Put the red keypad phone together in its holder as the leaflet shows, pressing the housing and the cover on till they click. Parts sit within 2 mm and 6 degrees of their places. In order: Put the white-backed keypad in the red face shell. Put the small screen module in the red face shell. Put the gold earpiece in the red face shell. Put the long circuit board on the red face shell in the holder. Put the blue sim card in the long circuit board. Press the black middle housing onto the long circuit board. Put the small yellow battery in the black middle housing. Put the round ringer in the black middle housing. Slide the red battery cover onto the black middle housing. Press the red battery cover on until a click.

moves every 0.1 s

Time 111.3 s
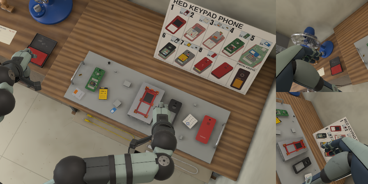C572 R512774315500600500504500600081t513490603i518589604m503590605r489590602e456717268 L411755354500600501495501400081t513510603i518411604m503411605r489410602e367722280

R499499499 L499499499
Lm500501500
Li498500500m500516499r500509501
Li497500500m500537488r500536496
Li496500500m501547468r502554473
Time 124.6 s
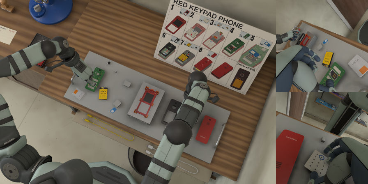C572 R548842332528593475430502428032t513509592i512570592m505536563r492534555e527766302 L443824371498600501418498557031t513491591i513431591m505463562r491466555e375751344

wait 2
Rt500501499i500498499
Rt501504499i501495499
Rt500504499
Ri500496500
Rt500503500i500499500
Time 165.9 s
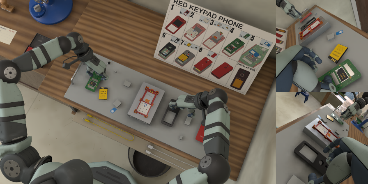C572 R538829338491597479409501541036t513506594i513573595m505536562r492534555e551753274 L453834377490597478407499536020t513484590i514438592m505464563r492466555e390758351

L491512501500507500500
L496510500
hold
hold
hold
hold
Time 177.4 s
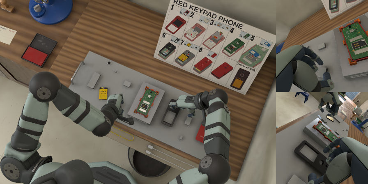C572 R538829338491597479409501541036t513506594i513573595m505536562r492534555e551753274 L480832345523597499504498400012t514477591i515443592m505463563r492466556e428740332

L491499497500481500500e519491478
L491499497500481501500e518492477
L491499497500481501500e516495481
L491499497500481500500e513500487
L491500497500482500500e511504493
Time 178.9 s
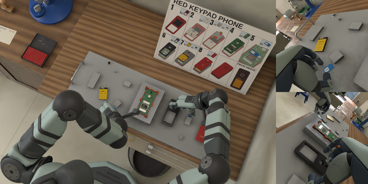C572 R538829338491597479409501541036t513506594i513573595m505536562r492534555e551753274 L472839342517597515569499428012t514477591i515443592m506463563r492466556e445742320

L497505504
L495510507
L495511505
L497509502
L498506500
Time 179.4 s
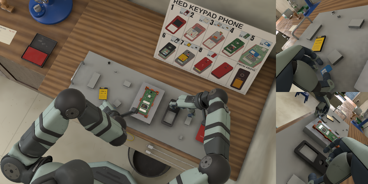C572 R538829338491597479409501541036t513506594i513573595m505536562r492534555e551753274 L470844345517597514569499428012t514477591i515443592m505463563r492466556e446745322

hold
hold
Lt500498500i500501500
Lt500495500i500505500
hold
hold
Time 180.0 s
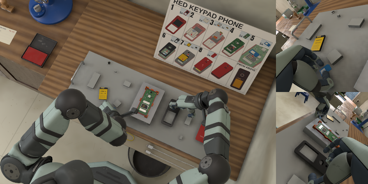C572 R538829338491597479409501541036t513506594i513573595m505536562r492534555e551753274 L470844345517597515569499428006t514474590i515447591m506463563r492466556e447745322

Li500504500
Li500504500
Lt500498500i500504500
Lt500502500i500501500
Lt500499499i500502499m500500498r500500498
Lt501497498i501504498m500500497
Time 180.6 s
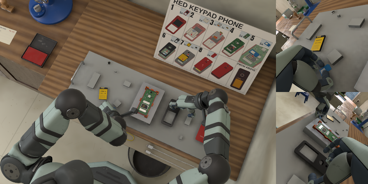C572 R538829338491597479409501541036t513506594i513573595m505536562r492534555e551753274 L470844345517597515569499428005t515474590i515450591m506463562r492466555e447745322

Lr500500497
Lt501496499m500500497
Lt500496499i501505499r500500498
Lm500500497r500500498
Lr500500498
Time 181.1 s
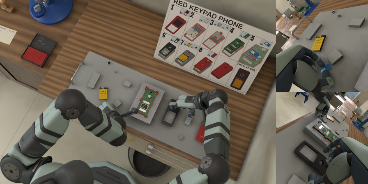C572 R538829338491597479409501541036t513506594i513573595m505536562r492534555e551753274 L470844345517597515569499428004t515473590i516450592m506463557r492466552e447745322

L500498499500501500500
L502484499500502500500t500495498i500505498m500500498r500500498
L504469500499504500500m500500498r500500498
L508471501499510501500t500497499i500503498m500500498r500499498
L513484501499516501500r500499500
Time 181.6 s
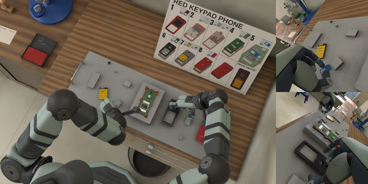C572 R538829338491597479409501541036t513506594i513573595m505536562r492534555e551753274 L473834345517598512561499421005t515474590i515450592m506463555r492466549e442739319

L517493501499519502500m500500501
L518496502498519502500m500500502
L517497502499519502500
L516497501499519502500
L516497501499519502500
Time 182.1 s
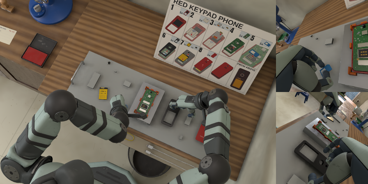C572 R538829338491597479409501541036t513506594i513573595m505536562r492534555e551753274 L483832345515599504529499404005t515474591i515451592m506463556r492465549e441737318

L517497501499519502500
L517497501499519502500
L517497501500519502500
L517497501500519501500
L517497501500519502500
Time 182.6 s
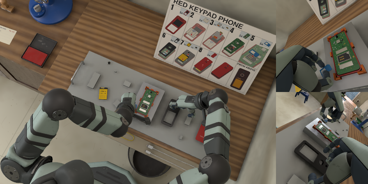C572 R538829338491597479409501541036t513506594i513573595m505536562r492534555e551753274 L493831346511599498494499400005t515474591i515451592m506463556r492465549e439736319

L517497501500519502500m500500501r500500501
L517497501500519502500
L516497501500518502500
L514499501501517501500
L510506500501512501500
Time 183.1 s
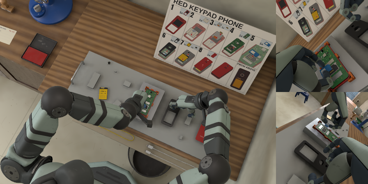C572 R538829338491597479409501541036t513506594i513573595m505536562r492534555e551753274 L502830347506600496462499408005t515474591i515451592m506463557r492465550e438736321

L505511499500506501500
L502508499500503500500
hold
L498500499
Le499503505
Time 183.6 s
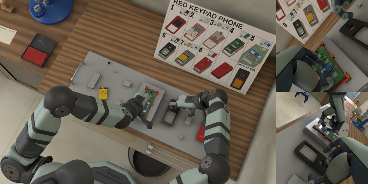C572 R538829338491597479409501541036t513506594i513573595m505536562r492534555e551753274 L503833346506600496458499409005t515474591i515451592m506463557r492465550e440738322

hold
hold
L499500501499499500500
L499501501498498500500
L499502501
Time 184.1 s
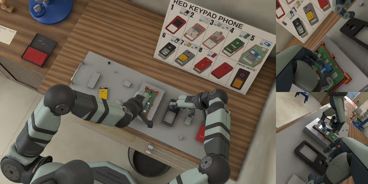C572 R538829338491597479409501541036t513506594i513573595m505536562r492534555e551753274 L503834347506600495460497408005t515474591i515451592m506463557r492465550e439739323

L499502501499499501500
L499502500
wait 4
L499500499
hold
L499501499t500497499i500502499
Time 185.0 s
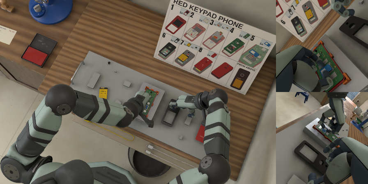C572 R538829338491597479409501541036t513506594i513573595m505536562r492534555e551753274 L503835347505600494460496408005t515474591i515451592m506463557r492465550e440740324

Lt500499500i500501500
Lt500501500i500499500
hold
Lt500502500i500498500
Lt500502500i500496500m500500502r500501502
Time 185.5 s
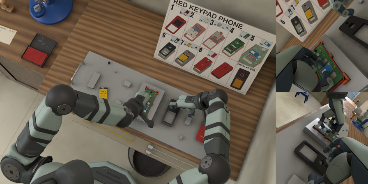C572 R538829338491597479409501541036t513506594i513573595m505536562r492534555e551753274 L503835347505600494460496408006t515475591i515449592m506463557r492465550e440740324

Lt500501500m500500503r500501503
Lm500500504r500501504
L498498499
L496491498
L495485496m500500501r500500501
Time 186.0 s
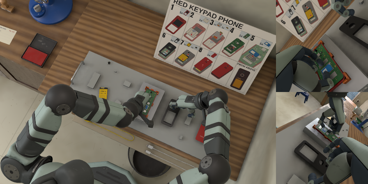C572 R538829338491597479409501541036t513506594i513573595m505536562r492534555e551753274 L503834347505600494461496408009t515476591i515446592m506463562r492466555e439739323

L496489497
L498496499
hold
hold
R497500500 L493493501499504499500t500501500i499498500
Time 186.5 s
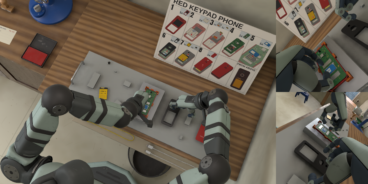C572 R538829338491597479409501541036t513506594i513573595m505536562r492534555e551753274 L502831346505600494460496408009t515476591i515446592m506463562r492466555e438738323

R495501500 L487488503499509497500t500505500i499495500
R493501501 L480490506499514496500t499509501i499492500
R493502502 L477495508498517496500t499511501i499490500
R494503502 L476497509497518496500t499508500i499492500
R493503502 L477498509497518496500
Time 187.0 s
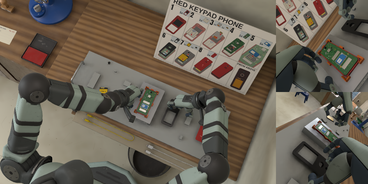C572 R536830339491597479409501541036t513506594i513573595m505536562r492534555e551753275 L493827350508599489438497421025t514487591i514435592m506463562r492466555e419734331

R493502502 L477497508497519495500
R492502502 L476497508497519496500
R493503502 L476498508496519496500
R494503501500499499500 L477498509496518496500
R495504501 L477497509496518497500
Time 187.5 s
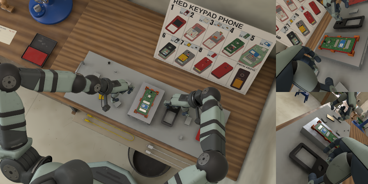C572 R533832340492597479409501541036t513506594i513573595m505536562r492534555e550754277 L481826354511597480415498447027t514488591i513433592m506463562r492466555e396740340

R496504501500500500500 L477497509496519497500
R497504500 L477497508496519497500
R498504500 L478498508496518498500
R498504499 L478498509495518499500
R499503499 L478497509495519499500
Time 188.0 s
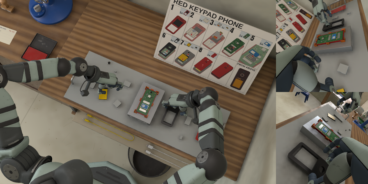C572 R531835341492597479409501541036t513506594i513573595m505536562r492534555e550755278 L469825359506595469402499479027t513488591i513433592m506463562r492466555e384746343

R499503499 L478497508495518499500
R499503499 L480499507495516499500
R500502499 L487506504497511499500
R500502499 L492512502498507500500
L496509500
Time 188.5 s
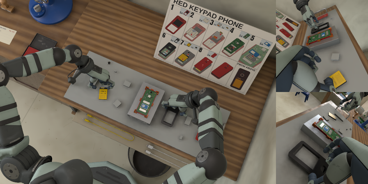C572 R531837341492597479409501541036t513506594i513573595m505536562r492534555e550756279 L460827363498593462400500504027t513488591i513433592m506463562r492466555e384750346

hold
hold
hold
hold
hold
L501500499
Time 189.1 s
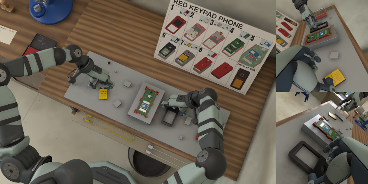C572 R531837341492597479409501541036t513506594i513573595m505536562r492534555e550756279 L460828363498593462400500505027t513488591i513433592m506463562r492466555e384751346

R499499500
hold
L500499499
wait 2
R499505498
R498510498
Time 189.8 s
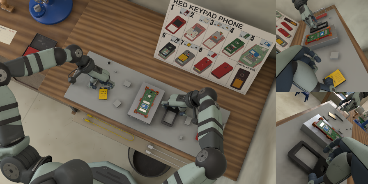C572 R531837341492597479409501541036t513506594i513573595m505536562r492534555e550757279 L460828363498593462400500505027t513488591i513433592m506463562r492466555e385751346

R499510499
R499508500
R499504499
hold
hold
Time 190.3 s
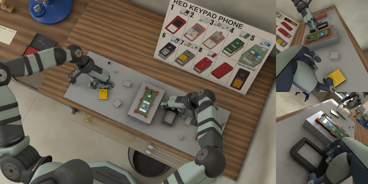C572 R530841341492597479409501541036t513506594i513573595m505536562r492534555e550758280 L460828363498593462400500505027t513488591i513433592m506463562r492466555e385751346

R500499499t500501498i500498498
Rt500505496i500495496
hold
Rt500505498i500496498
Rt500504500i500496500
Ri500498500
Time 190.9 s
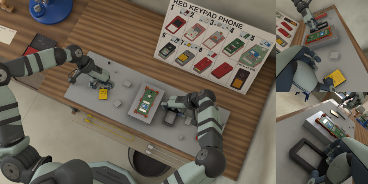C572 R530841341492597479409501541028t513511591i513568592m505536562r492534555e550758280 L460828363498593462400500505027t513488591i513433592m506463562r492466555e385751346

Rt500503500i500498500
Rt501505499i501496499m500500498r500500498
Ri501495499m500500497
Rt501506499i501494499r500500497
Rt500506499m500500497
Rr500500498
Rm500500497r500500498
R498498499
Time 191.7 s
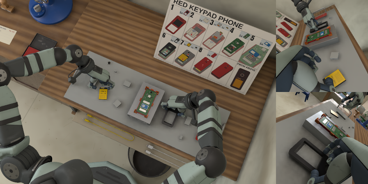C572 R531841341492597479409501541028t513512591i513568592m505537557r492534551e550758280 L460828363498593462400500505027t513488591i513433592m506463562r492466555e385751346

R493487502m500500497r500500498
R484475505
R470475510m500500498r500501498e492492505
R457482515e488497512
R453487517e485499516
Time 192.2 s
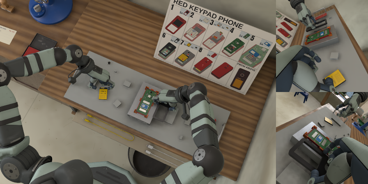C572 R518832346492597479409501541028t513512591i513568592m505537554r492535549e547754282 L460828363498593462400500505027t513488591i513433592m506463562r492466555e385751346

R458490516m500501499r500501498
R471499511
R485508504
R494508501
hold
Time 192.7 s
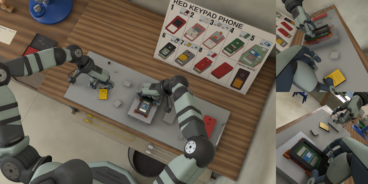C572 R505832351492597479409501541029t513512591i513568592m505538553r491536547e542755288 L460828363498593462400500505027t513488591i513433592m506463562r492466555e385751346

hold
hold
R499499499500500501500
R499500499499501501500
R499501500
R499501500499500501500
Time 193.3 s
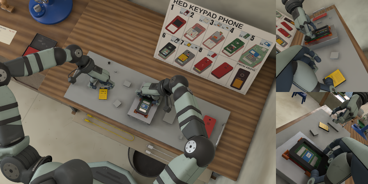C572 R505833351491597478409501542029t513512591i513568592m505538553r491536547e542756288 L460828363498593462400500505027t513488591i513433592m506463562r492466555e385751346

R499500499
hold
hold
R500501499
R500503499
R500504499
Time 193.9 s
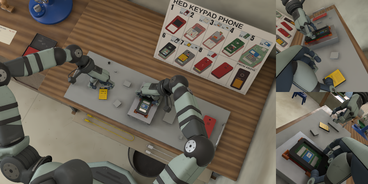C572 R504834351490597477409500541029t513512591i513568592m505538553r491536547e542757288 L460828363498593462400500505027t513488591i513433592m506463562r492466555e385751346

R500503498
hold
hold
R499500499
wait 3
R500503499
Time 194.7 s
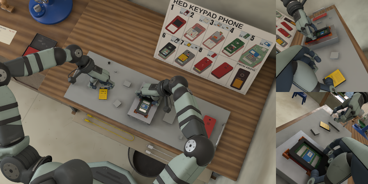C572 R504835351490597477409500541029t513512591i513568592m505538553r491536547e542757289 L460828363498593462400500505027t513488591i513433592m506463562r492466555e385751346

R500506499
R500509499
R500512498
R500512498
R500510498
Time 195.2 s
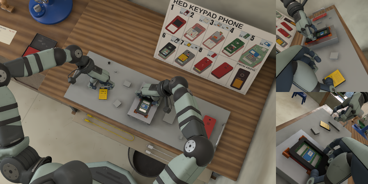C572 R504835351490597478409500541029t514512591i514568591m505538553r491536547e542758289 L460828362498593462400500505027t513488591i513433592m506463562r492466555e385751346

R500505498
R500500498499501500500t499505500i500495500m500500501r500500502
R500499498
hold
hold
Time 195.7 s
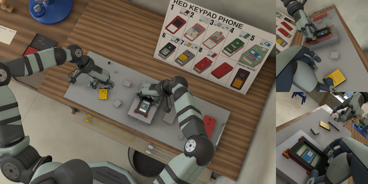C572 R504835351490597478409500542029t514512591i513568591m505538554r491536548e542758289 L460828363498593462400500505027t513488591i513433592m506463562r492466555e385751346

Rt500503500i500497500
R500498499t501500500i501500500
R500491499t500499500i500501500
R500485499
R499488498t499497501i499503501m500500501r500499501
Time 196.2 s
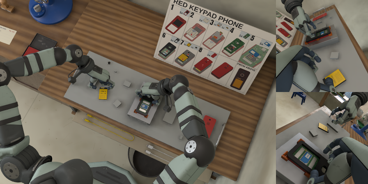C572 R504831351490597478409500542030t514511591i513569592m505538554r491536549e542756288 L460828363498593462400500505027t513488591i513433592m506463562r492466555e385751346

Rt499495503i499504503m500499504r500499504
Rt499496502m500500505r500499504
Ri500501501m500500505r500499504
R502499498t500498501i500501501m500500504r500499503 L500500499
R511493494501500499500t500497503i500502503m500499503 L500502498
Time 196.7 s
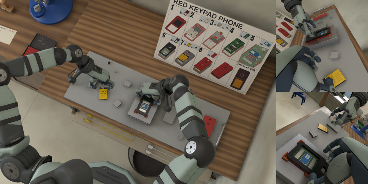C572 R505831351490597477409500542036t513506594i513573595m505537561r492534554e542755287 L460828363498593462400500505027t513488591i513433592m506463562r492466555e385751346

R523488488503500499500r500500502 L500505498
R536489482504500498500m500500501 L500506498
R545494478505499498500 L500507499
R548497477505499498500 L500508499
R549498476505500498500 L500509499
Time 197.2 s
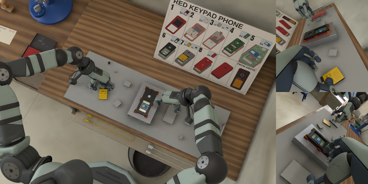C572 R527827341493599486409500541039t513504596i513574597m505537562r492534556e549750275 L460832363498593462400500505027t513488591i513433592m506463562r492466555e386752347

R549497476505500497500 L500509499
R549497476505500497500 L499508499
R548497477505500497500 L499506499
R548497477505499497500 L499506499
R546497478505499497500 L500505499
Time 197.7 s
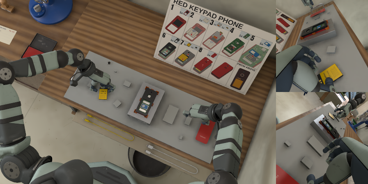C572 R553826329498600496409500541039t513504596i513574597m505537562r492534556e555748262 L460836363498593462400500505027t513488591i513433592m506463562r492466555e386754349

R541499480504500498500 L499504499
R529505485503500498500 L499504499
R515511492 L499503499
R505509497
R500503499 L499500500
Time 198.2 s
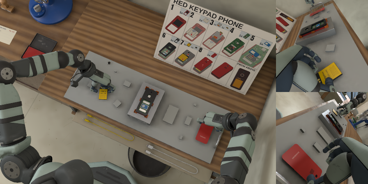C572 R564829324500600499409500541039t513504596i513574597m505537562r492534556e557750258 L460838363498593462400500505027t513488591i513433592m506463562r492466555e387755349

hold
hold
R499499499501500500500
hold
L499502500
L499506500
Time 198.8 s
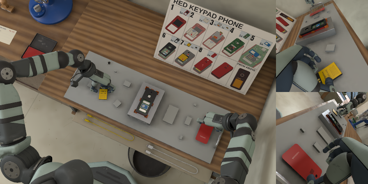C572 R564829324500600500409500541039t513504596i513574597m505537562r492534556e557750258 L460838363498593462400500505027t513488591i513433592m506463562r492466555e387755349

L499509500501500499500
L499510500
L499508499500500500500
L499503499
hold
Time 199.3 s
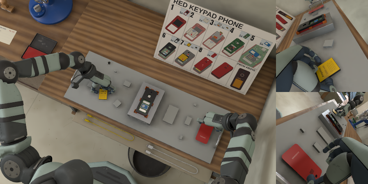C572 R564829324500600500409500541039t513504596i513574597m505537562r492534556e557750258 L460843363498593463400500505027t513488591i513433592m506463562r492466555e388758350

Lt500498500i500502500
Lt500495500i500505500
hold
Li501505500
Li501505500
Lt500499500i500505500
